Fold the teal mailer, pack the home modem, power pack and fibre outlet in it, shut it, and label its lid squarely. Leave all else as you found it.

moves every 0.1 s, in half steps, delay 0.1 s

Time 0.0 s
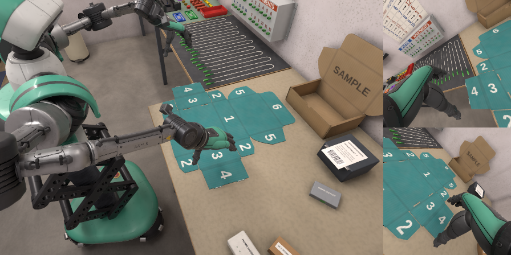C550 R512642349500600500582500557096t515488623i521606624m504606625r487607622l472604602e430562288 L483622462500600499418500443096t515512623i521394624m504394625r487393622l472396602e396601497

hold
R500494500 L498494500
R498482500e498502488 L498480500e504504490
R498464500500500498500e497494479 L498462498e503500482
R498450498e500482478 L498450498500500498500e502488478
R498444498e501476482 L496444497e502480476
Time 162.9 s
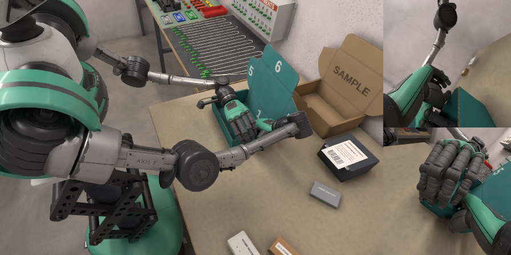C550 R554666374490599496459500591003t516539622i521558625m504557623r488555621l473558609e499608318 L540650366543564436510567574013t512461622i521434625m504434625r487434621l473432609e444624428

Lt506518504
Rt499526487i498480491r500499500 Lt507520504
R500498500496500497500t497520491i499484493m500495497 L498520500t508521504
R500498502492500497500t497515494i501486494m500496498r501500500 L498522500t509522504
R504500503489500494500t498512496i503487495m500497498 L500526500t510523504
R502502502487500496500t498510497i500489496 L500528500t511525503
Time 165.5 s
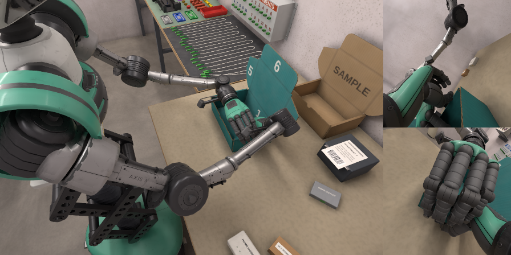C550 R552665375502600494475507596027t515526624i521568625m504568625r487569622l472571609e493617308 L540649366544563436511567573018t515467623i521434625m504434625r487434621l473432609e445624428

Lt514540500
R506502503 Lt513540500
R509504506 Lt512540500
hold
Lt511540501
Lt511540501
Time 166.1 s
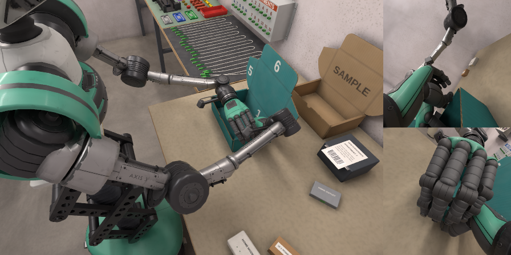C550 R553665375502600494475507596027t515526624i521568625m504568625r487569622l472571609e494616309 L540649366543563436511567573019t514468623i521434625m504434625r487434621l473432609e444624428

Lt511539500
L500534510t512539500
L501526508t512538500
L501518504t512538500
L501506504t512536500
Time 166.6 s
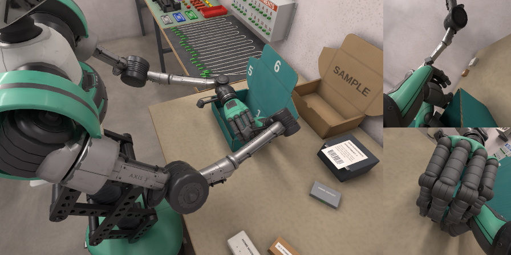C550 R553665375502600494475507596027t515526624i521568625m504568625r487569622l472571609e494617309 L540648366543564436511567574022t514471625i521434625m504434625r487434621l473432609e444624428

L501494504
L499478504t511528499e497496516
L500460502t508521499
L500440502t505510499
L499430504500500500500t497514497i500499500m500499500r500498500l500498500
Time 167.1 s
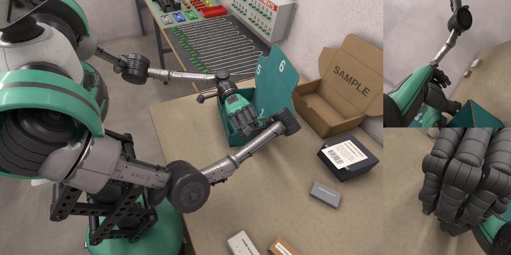C550 R554665376502600493474507596027t515526624i521568625m504569625r487569622l472571609e494616309 L540638366543565437509567574052t525500625i521434625m504434625r487434621l473432609e444623432

L497450520506498503500t492497500i500502500m500500499
L496476540513494508500t491500499i500499500m500499500l500499500
L493496570520492513500t494490500
L491502592526490516500t497489500
L491504604530488517500t499487500
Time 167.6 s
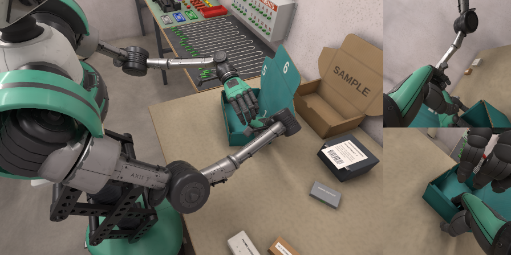C550 R554665375502600494475507596027t515526624i521568625m504568625r487569622l472571609e494616309 L539634379540576448500557582048t515496624i521433625m504433625r487432621l473430609e442619443

L491504606529486519500t500486500e487464565
L491504604527486519500t500486500e488460559
L493504604525486518500e490462549
L497506605519484519500i500503500m500501500e492468539
L503506604511482518500i500499500m500499500
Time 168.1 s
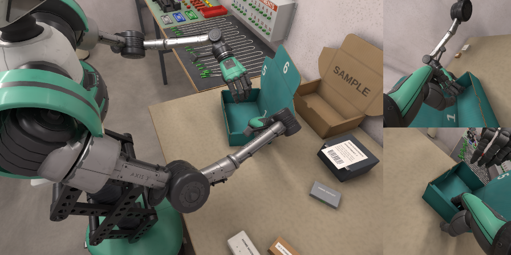C550 R553665375502600494475507596027t515526624i521568625m504568625r487569622l472571609e494616309 L536636410530592473479534592029t515478624i521434625m504434625r487432621l473430609e439610456

L510506589490480513500t500499500i500499500
L513506571467478505500t500493499i500502500m500501500
L514510551451476500500t500497500i500499500m500500501
L512508536449478500500t500496500i500501500m500501500
L510506524458482499500t499500500i500498500m500499500
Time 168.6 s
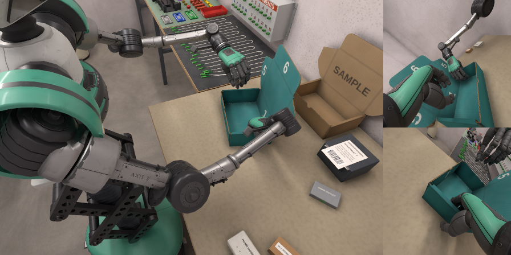C550 R553665375502600493475507596027t515526624i521568625m504568625r487569622l472571609e494616309 L539637424533582453463557574026t515474624i521434625m504433626r487432621l473430609e435613456

L508504515470488497500
L505502507484494497500
hold
hold
hold
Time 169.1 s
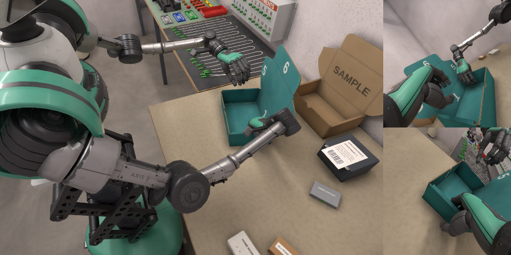C550 R554665375502600493475507596027t515526624i521568625m504568625r487569622l472571609e494616309 L541637426536574444460567563027t515474624i521433625m504433625r487432621l473430609e435616454

R496496510500504500500 L502500500
R493486517500510500500 L508500503
R494460513506516501500 L517500509500502500500
R497434504512520502500i500499500m500499500r500499500l500499500 L522502514500504500500
R501424496522522504500t501504499 L526504516500504500500
R499430496528520504500t500501500 L526508514500504500500
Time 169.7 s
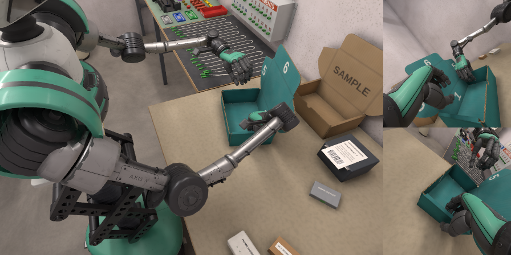C550 R553656378501600499486501599027t515526624i521568625m504568625r487569622l472571609e492618306 L544638428535574443461567563027t515474624i521433625m504432625r487432621l473430609e442612452

R501452496532520503500t500503500 L518512511500504500500
R500472500534518502500t501506499i500497500m500499500 L509518506
R500488502536516500500t500498500i501500500m500500501 L502522502
R500490502537514498500 L500524500
R499492504537514498500i500501500 L500520500
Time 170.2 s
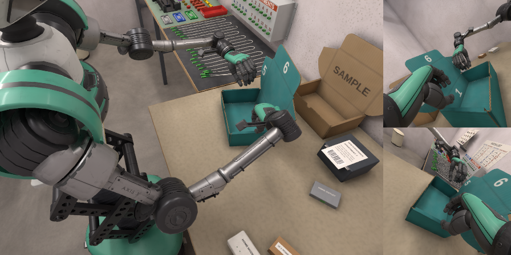C550 R553646379501596528502472596022t515529624i521566625m504567625r487568622l472570609e484625300 L547642429534574442462567564027t515474624i521433625m504432625r487432621l473430609e448608449

R499494504537514498500 L500516500
R499496506537514496500m500500499 L500514500
R499496504535514496500 L500514500
R499496506533514495500 L500514500
R501498504531512497500 L500514502
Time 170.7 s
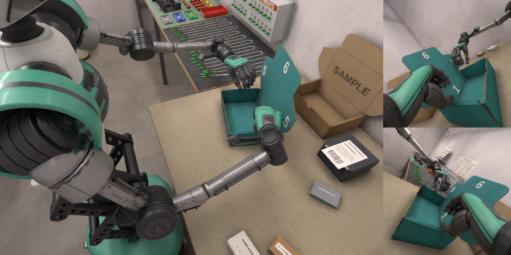C550 R553644381509582556512443581026t515526624i521567625m504567625r487568622l472570609e473633300 L547646429534574442462567564027t515474624i521433625m504432625r487432621l473430609e450607447

R499508504520508499500 L500514500
R500518502510504500500 L500514500t500501501
R500526502 L500518500t500503501
R500532502 L500520500t500506501
R502532500 L500520500t500509502
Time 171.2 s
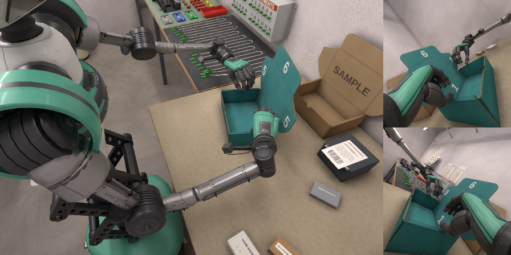C550 R553648382514574566515433572023t515530623i521567625m504568625r487568622l472570609e469635303 L547649430534574442463567564019t516466623i521433625m504432625r487432621l473430609e453605445

R502534500 L500520500t499511502
Rt499492502 Lt499514503
R502524502t499487503 Lt499517503
Rt499483504 Lt499518503
Rt499480504 Lt499520503
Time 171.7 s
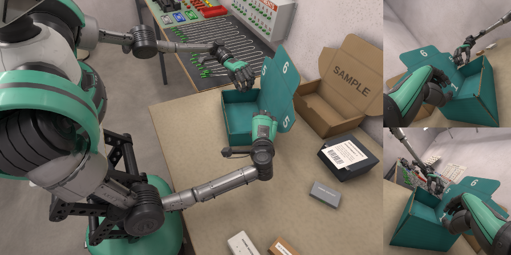C550 R553650381514574566515433572014t516538621i521567625m504568625r487568622l472570609e469635303 L547650430535574442463567564018t516465622i521433625m504432625r487432621l473430609e454603444

Rt499477505 Lt499522503
Rt499475505 Lt499524503
R504518503t499473504 Lt499525503
R504512503t499472503 L500512500t499526503
R504506503498498502500t500471503 L500506502500498502500t499527503
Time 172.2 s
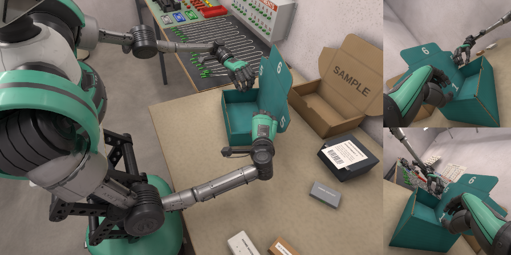C550 R553649382514574566515433572017t515535623i521567625m504568625r487568622l472570609e469635303 L547649429535574442463567564020t516467623i521433625m504432625r487432621l473430609e454604445

R504506501500494502500t500471502 L491508503500492502500t499526502
R503510496500488502500t499472502 L476510498500486502500t499525501e417566535
R503512492498480500500t498473501 L461512494500480502500t499524501
R504514490498474500500t497473501 L453514488500478502500t500524501
R506514489498472502500t497473500 L453514488500476502500
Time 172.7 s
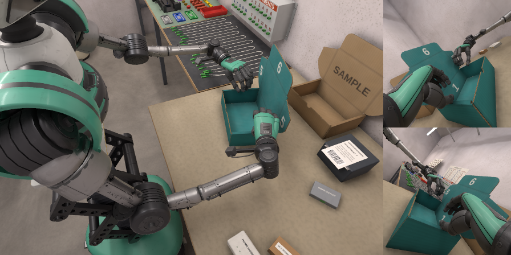C550 R553648383506574567505432574024t517528625i521567625m504568625r487568622l472570609e475632304 L542648428541574447455567559028t513475625i521432625m504432625r487432621l473430609e435618452

R508514487498472502500t496473500 L458514487500474502500t501521500
R508514487498476500500t495472500 L463514488498476502500t502519500
R508512489498484500500t493471500 L469510489498482500500t501516500
R506506489t492471500 L479502491498490500500t502513500
R506496489t491471500 L491492494t503510499
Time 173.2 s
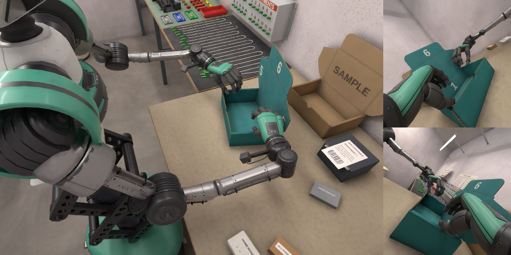C550 R553647382494573568493432573025t519527624i521567625m504568625r487568622l472570609e483627306 L534648425549574455446567551036t514483626i521432625m504432625r487432621l473430609e417625455

R506482491498498500500 L500476500t501506499
R505472493t493477499 L502464502t499503499
R503464494t495485499 L500460502t498500500
R501460496t498497499 L497458504t497496500
R498472500t504518500 L498472500500500500500t499489500e499486516
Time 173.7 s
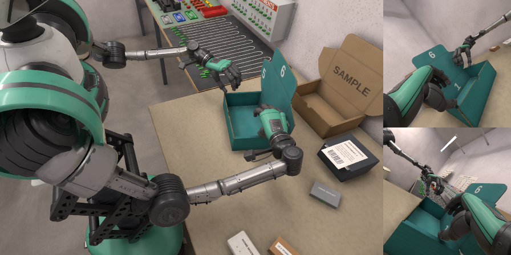C550 R554641381494574567493433574050t510502624i521567625m504568625r487568622l472570609e484626305 L534641425550574455445567550039t516486625i521432625m504432625r487432621l473430609e416623458

Rt505522500 Lt499489499e500490510
Rt504518500 Lt500492499
hold
hold
hold
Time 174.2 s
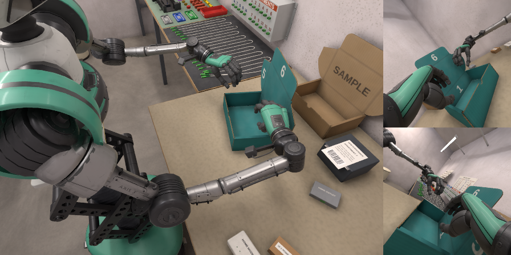C550 R554639381494574567492433574027t514525625i521567625m504568625r487568622l472570609e484626305 L534638425550574455445567550027t515474624i521432625m504432625r487432621l473430609e416621459

R498498498t501501500
R496496497
R496498497
hold
hold
R500500500498500502500i500501500m500501500l500501500 L500500500502500502500t500501500i500499500m500499500r500499500l500499500
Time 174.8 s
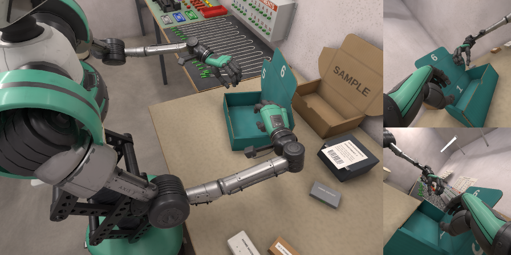C550 R553638380494574567492433574026t515526625i521567625m504568625r487568622l472570609e484626304 L534638425550574455445567550027t515474624i521432625m504432625r487432621l473430609e416621459

R501498496488504500500t500498499i500502500m500502500r500501500l500502500 L506498501511504506500i500498500m500498500r500498500l500498500
R499498492478508500500 L512496502523510510500
R500496488465510500500t500499500 L522496504536516518500t500501500
R500498488453512501500e516482464 L526498504545518523500
R502498486445514501500 L529498507551522524500
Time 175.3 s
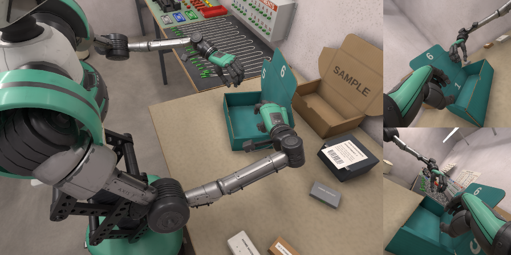C550 R553638378497585552497448585030t515524624i521569625m504569625r487569622l472572609e485625299 L537639425539586466444551566030t515475624i521431625m504431625r487430621l473428609e426613463

R501502484443512501500 L530502505553524525500
R502504486443510499500 L530504505553526525500
R502514486445506499500 L528512504549526524500
R502532488458496499500 L522526504538528518500
R499552492472488499500t500502500i500498500m500498500r500499500l500498500 L514542502525528510500t500498500i500502500m500502500r500502500l500502500
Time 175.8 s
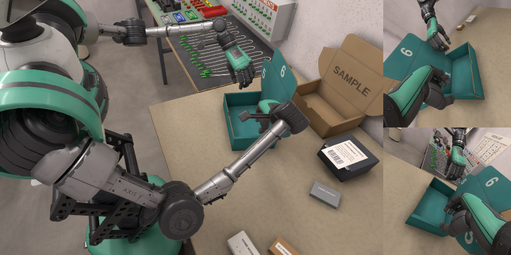C550 R554642372499600503504497600029t515525624i521569625m504570625r487569622l472572609e493617298 L544642428514599504459502591030t515476624i521431625m504431625r487430621l473428609e447599457

R498566498486486498500t500504499i500499500m500499500 L506560501513520504500t500496500i500501500m500501500
R500568500494488499500t500501500m500499500 L500572500504510501500t500498500i500501500m500502500
R498562500500492500500t500503499i500499500r500499500 L498570500t500497500i500501500
R498548500t500507499i500497500m500499500r500495500l500495500 L498554500i500502500m500503500r500502500l500502500
R498528500500498498500t500503500i500496500m500496500r500495500 L500530500t500496500i500504500m500505500r500505500l500505500
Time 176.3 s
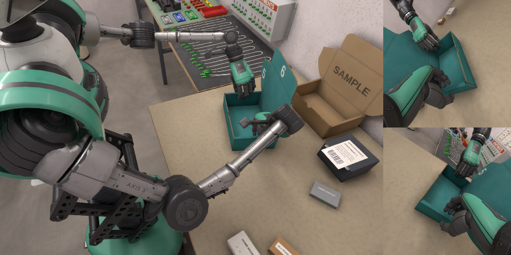C550 R554657372500600496495504600025t515528624i521567625m504568625r487568622l472570609e492618300 L544657429512599508468497595025t515472624i521432625m504433625r487432621l473430609e451602450

R500510500t500502501i500496500r500494500l500494500 Lt500496500i500504500m500505500
Rt500501501i500496500m500496500r500494500l500494500 L500500500i500504500m500505500r500505500l500505500
Rt500502500i500496500m500496500r500494500l500494500 Lt500497500i500504500m500505500r500505500l500505500
Rt500504500i500496500m500496500r500499500l500494500 Lt500496500i500504500m500505500r500502500l499500500
Rt500504500i500496500m500496500l500494500 Lt500501500i500505500m500506500r500499500l500499500
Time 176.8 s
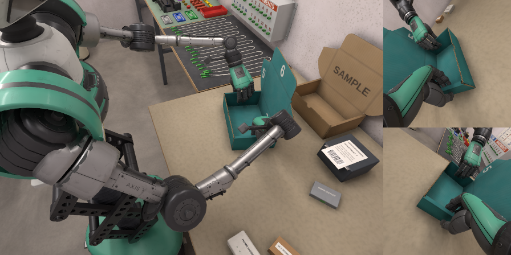C550 R554659372501600496495504600013t515533624i521561625m504562625r487560622l472560610e492618301 L544660428512599508468497595013t515468625i521439625m504441626r487438622l473436609e451602450

Rt500504500i500501500m500496500l500497500 Li500505500m500501500
Rt500504500i500501500m500498500l500500499 Li500505500
Rt500504500m500501500 Li500505500
Rt500504500 Li500505500m500501499
Rt500503499i500497499m500497499r500498499 Lt500498500i500502500m500502499r500501500
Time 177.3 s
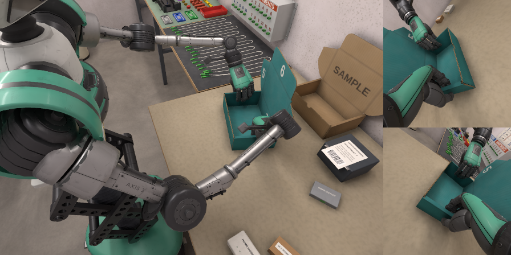C550 R554659372501600496495504600008t515538625i521561626m504561626r487561622l472559609e492618301 L544660428512599508468497595012t515469624i521445626m504441626r487436622l473435609e451602450

Rt500507497i500495498m500494498 Lt500493499i500502499m500503499
Rt501510496i500493498r501497499l501498500 Lt501489497i499505497m500505498r500502499l500501500
Rt501510496 Lt501488496i499506497r501503499
Lm500505498
Rm501495498 Lt501489497i500507498m500506498l500502500
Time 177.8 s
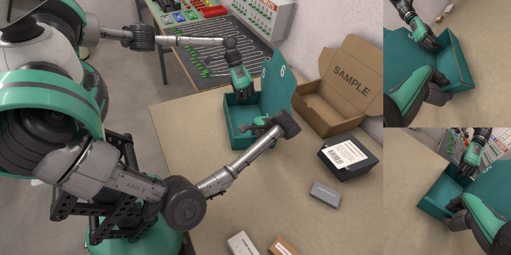C550 R554660372501600496495504600005t515539624i521559625m504560625r488560622l473559609e492618301 L544660428512599508468497595007t515466624i521447625m503442626r488438622l473435610e451602450

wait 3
R500498500500500500500 L498498502
R500498502500492500500 L482498501500496500500
R499498506500484500500 L464500500500490500500
R498500512500472500500 L447500500500488500500e441516549
R499500516500466500500 L441500499500488500500
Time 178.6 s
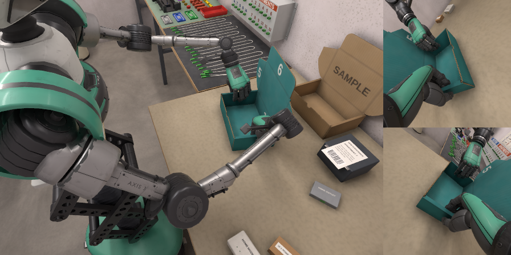C550 R554660373501600496483504599005t516539624i521559625m504559625r488560622l473559609e494616303 L538660428512599509463497593007t515466624i521447625m503442626r488439621l473436610e444605456

R499498516500468500500 L442500495500488500500
R500498512500478500500t501508498i500496499m500497499r500499500l499499500 L449502492500490502500t501492497i499505498m501504498l500501500
R499498508500488500500t500503500i500499500m500499500r500499500l499500500 L468500495500494502500t500497499i500502499m500501499
Rt500499500i500501500m500501500r500501500l500501500 Lt499501500i501500500m500499500r500499500l500499500
Ri500502500m500501500r500502500l500502500 Lt499502500i500499500m500498500r500498500l500498500
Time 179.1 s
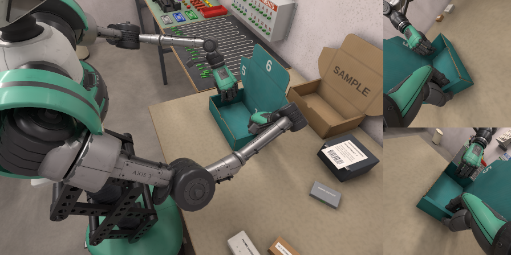C550 R554659376501600497466504594007t516538624i521560625m504560625r488560622l472559609e497613309 L528660428511599509457496590008t516466624i521445626m503443625r488439621l473437609e434607463

Rt500498500i500502500m500502500r500502500l500502500 Lt499502500i500499500m500497500r500497500l500497500
Rt500498500i500502500m500503500r500503500l500503500 Lt500502500i500498500m500497500r500496500l500496500
Rt500493500i500505500m500506500r500505500l500507500 Lt500505500i500493499m500493500r500494500l500494500
Rt500491500i500506500m500506500r500506500l500508500 Lt500507500i500488499m500492500r500493500l500494500
Ri500504500m500503500l500507500 L500498498t500504500i500490500r500496500l499497500
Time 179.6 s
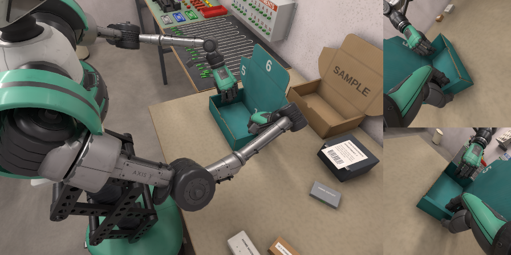C550 R554659376501600497467504594020t516531624i521566625m504566625r488566622l473566609e497613309 L528660428511599509457496590021t515472624i521438625m504435625r488432621l473430610e434607463

Rm500501500 Lr499500500l499500500
Rt500498500
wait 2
Li499500500
R500498500t500497500i500502500m500502500r500502500l500502500 L500498500t500502500i499498500m500499500r500498501l500499500
R500486500500502500500 L500486500500498500500
R500470500500504500500 L500470500500496500500i500499500
